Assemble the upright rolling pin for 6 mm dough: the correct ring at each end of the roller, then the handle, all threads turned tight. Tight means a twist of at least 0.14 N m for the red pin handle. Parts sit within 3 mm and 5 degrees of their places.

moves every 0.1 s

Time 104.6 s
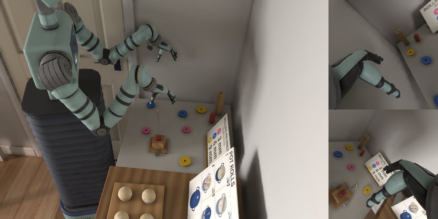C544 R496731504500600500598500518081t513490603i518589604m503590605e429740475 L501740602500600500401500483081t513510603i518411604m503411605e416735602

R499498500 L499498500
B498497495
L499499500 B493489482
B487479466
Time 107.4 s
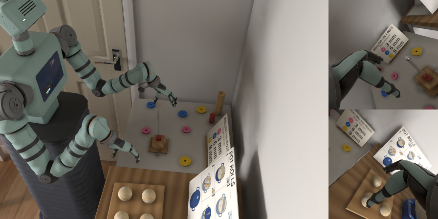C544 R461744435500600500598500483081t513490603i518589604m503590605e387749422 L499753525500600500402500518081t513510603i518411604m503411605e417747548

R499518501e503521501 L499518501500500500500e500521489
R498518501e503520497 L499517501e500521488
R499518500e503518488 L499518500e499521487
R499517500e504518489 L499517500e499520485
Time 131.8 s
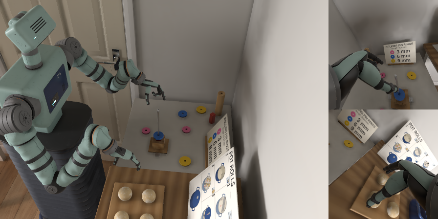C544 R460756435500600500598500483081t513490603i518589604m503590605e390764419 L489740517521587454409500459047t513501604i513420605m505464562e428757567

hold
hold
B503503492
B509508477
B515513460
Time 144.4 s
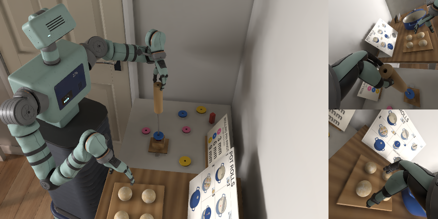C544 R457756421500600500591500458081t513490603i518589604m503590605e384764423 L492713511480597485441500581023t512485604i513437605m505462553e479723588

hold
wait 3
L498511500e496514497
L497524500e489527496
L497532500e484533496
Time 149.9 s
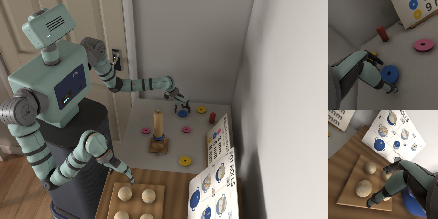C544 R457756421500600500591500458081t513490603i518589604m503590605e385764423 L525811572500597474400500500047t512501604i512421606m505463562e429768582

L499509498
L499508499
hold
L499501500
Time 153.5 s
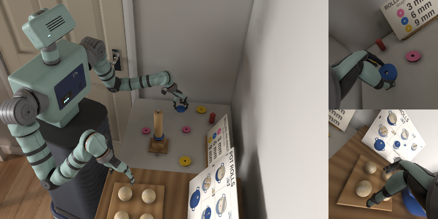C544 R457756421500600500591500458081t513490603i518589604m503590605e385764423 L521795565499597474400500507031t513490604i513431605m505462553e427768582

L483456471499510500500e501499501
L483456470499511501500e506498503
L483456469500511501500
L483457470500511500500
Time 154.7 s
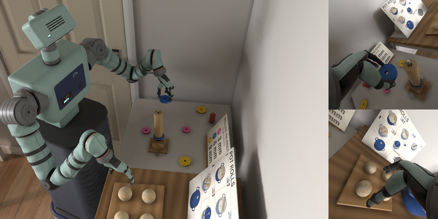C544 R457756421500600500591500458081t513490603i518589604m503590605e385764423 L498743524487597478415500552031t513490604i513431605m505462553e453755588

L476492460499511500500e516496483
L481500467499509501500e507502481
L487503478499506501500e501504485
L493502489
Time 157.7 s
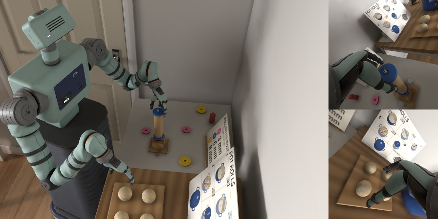C544 R457756421500600500591500458081t513490603i518589604m503590605e385764423 L491752511484596479421500561047t513501604i513421605m505463557e450761578

L500494501m500500505
L502483503500499500500
L509476507501495499500m500500503
L525481516502489499500e518485506
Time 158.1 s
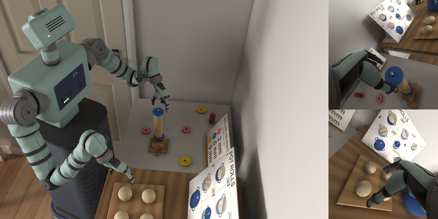C544 R457756421500600500591500458081t513490603i518589604m503590605e385764423 L495745514486597479418500557047t512502604i513421605m505463562e455756580

L538489524502485498500e512490503
L543493526503483498500e510491502
L544495526504483498500t500495500i500504500e511492500
L544497527504483498500t500490500i500510500e510492498
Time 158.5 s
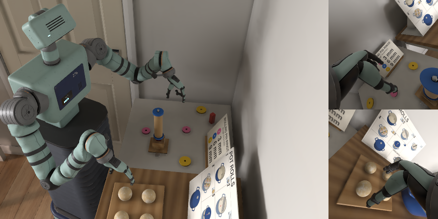C544 R457756421500600500591500458081t513490603i518589604m503590605e385764423 L515742525492598481406500534044t512500604i513422605m505463562e461752581

L543500526504482498500t500488500i500512500e509494496
L541505525504482498500t500499500i500501500
L539512523504482498500t501494500i501506500m500500499
L536519522504481498500t500499500i500503500m500500501
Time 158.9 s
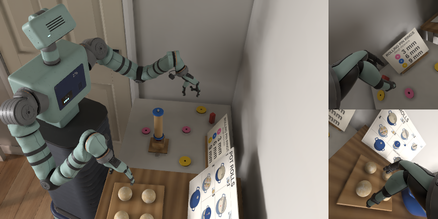C544 R457756421500600500591500458081t513490603i518589604m503590605e385764423 L534747536498599485400499508032t513492605i513431606m505463562e464749580

L533526520505482499500t500497500i500504500
L530533518505482499500t500501500m500500501
L529537517504482499500t500493499i500507499m500500499
L529539517504482499500t500499500i500501500m500500499
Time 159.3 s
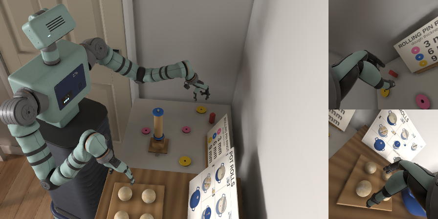C544 R457756421500600500591500458081t513490603i518589604m503590605e385764423 L548762545501600490402499480026t513488604i513436605m505463562e465749578

L528540517505483500500t500497500i500503500
L528540517505483500500t500501500i500497500
L527540516504482500500
L525539515504483500500
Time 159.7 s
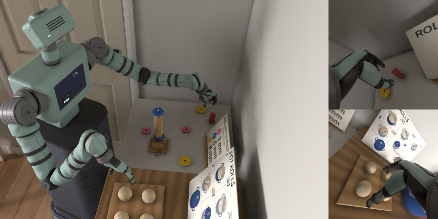C544 R457756421500600500591500458081t513490603i518589604m503590605e385764423 L561780552500600497411499455027t513488604i513434605m505463562e470746573

L521536513504485500500
L514527508503489500500
L507517504502494500500
L501507502501497499500
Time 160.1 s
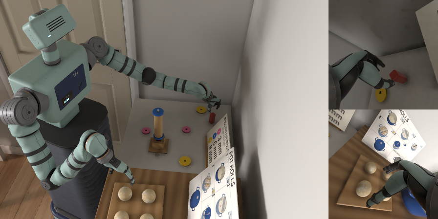C544 R457756421500600500591500458081t513490603i518589604m503590605e385764423 L567791556499600500418500443027t513488604i513434605m505463562e476740565

hold
hold
hold
hold
L499506499
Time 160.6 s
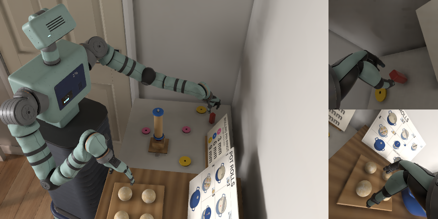C544 R457756421500600500591500458081t513490603i518589604m503590605e385764423 L567791556500600500418500442027t513488604i513434605m505463562e476740565

L499514500
L498515500
L498512500
L499510500
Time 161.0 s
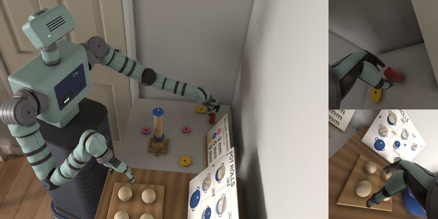C544 R457756421500600500591500458081t513490603i518589604m503590605e385764423 L567798556500600500418500442027t513488604i513434605m505463562e476740563

L499507500
L499503500
L498500500500501500500
L498498500
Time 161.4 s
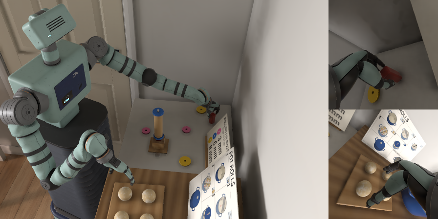C544 R457756421500600500591500458081t513490603i518589604m503590605e385764423 L567801556500600500418500443027t513488604i513434605m505463562e477739562

Lt500497500i500502500
Lt500495500i500505500
Lt500495500
Lt500496500i500504500
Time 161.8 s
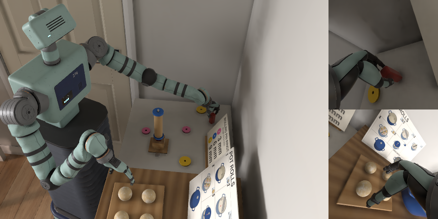C544 R457756421500600500591500458081t513490603i518589604m503590605e385764423 L567800556500600500418500443020t513484604i513438605m505463562e477739562

Lt500496500i500504500
Lt500496500i500504500
Li500504500m500500501
Lt500496500i500504500
Lt500496500i500504500
Lt500496500i500504500
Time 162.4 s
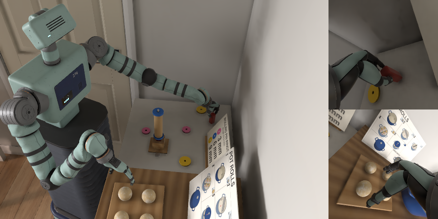C544 R457756421500600500591500458081t513490603i518589604m503590605e385764423 L567800556500600500418500443013t513479605i513443605m505463563e477739562

Lt500498499i500503499
Lt501492498i501508498m500500498
Lt501487496i502513496m500500497
Lt501486496i502513496
Lt501485496i502514496m500500497
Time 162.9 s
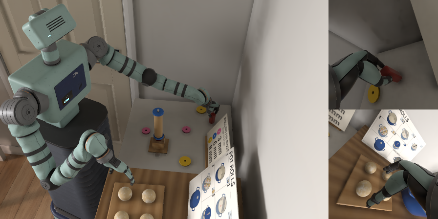C544 R457756421500600500591500458081t513490603i518589604m503590605e385764423 L567800556500600500418500443012t513478604i513444605m505463560e477739562

Lm500500497
hold
Lm500500497
hold
hold
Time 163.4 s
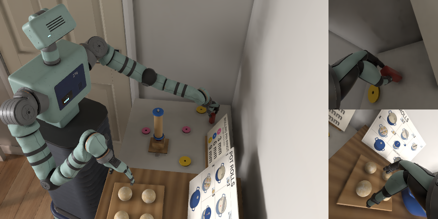C544 R457756421500600500591500458081t513490603i518589604m503590605e385764423 L567800556500600500418500443011t513478604i514445605m505463556e477739562

Lm500500498
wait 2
L498497499m500499498
hold
L498498500
hold
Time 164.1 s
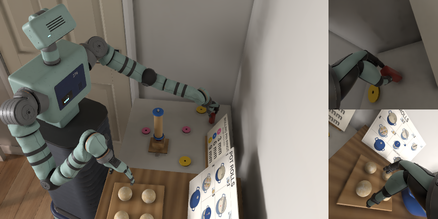C544 R457756421500600500591500458081t513490603i518589604m503590605e385764423 L567800556500600500418500443012t513478604i514444605m505462553e476739562

L498490500
L498478500
L497465500
L497454500e500498511
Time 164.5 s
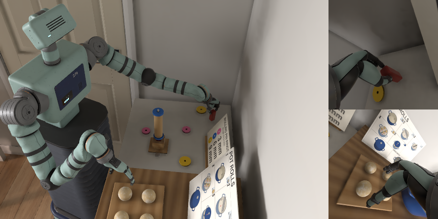C544 R457756421500600500591500458081t513490603i518589604m503590605e385764423 L566792556500600500418500443012t513478604i514444605m505462553e475741565

L498448500
L499446500
L499447499
L499448499
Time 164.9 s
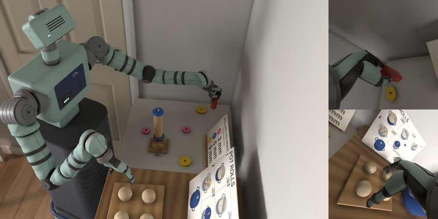C544 R457756421500600500591500458081t513490603i518589604m503590605e384764423 L566769556501600500418500443012t513478604i514444605m505462553e477738567

L499455499
L499467500
L499481500
L499491500
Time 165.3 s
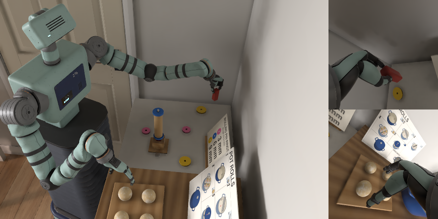C544 R457756421500600500591500458081t513490603i518589604m503590605e384764423 L566756556500600500418500443012t513478604i514444605m505462553e479735566

Lt502486497
hold
hold
L498498499 B498497498
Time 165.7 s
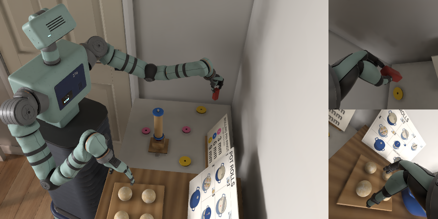C544 R457756421500600500591500458081t513490603i518589604m503590605e385764423 L566755556500600500418500443012t513478604i513444605m505462553e479735565

B493489493
B486478486
B478467479
B472459474
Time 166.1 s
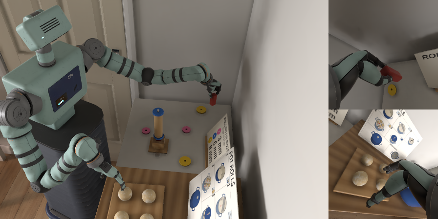C544 R445756413499600500589501455081t513490603i518589604m503590605e371764417 L560756543500600500416499446012t513478604i513444605m505462553e472735555

B469453471
B468451469
B468452469
B470456472
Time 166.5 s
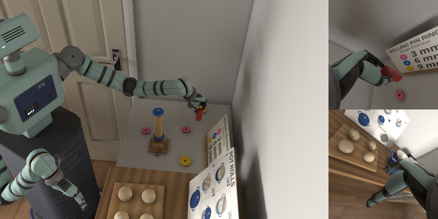C544 R412756393500600500584500446081t513490603i518589604m503590605e341764406 L538755512500600501411500455012t513478604i513444605m505462553e454735534

B475463477
B482472482
B489482489
hold
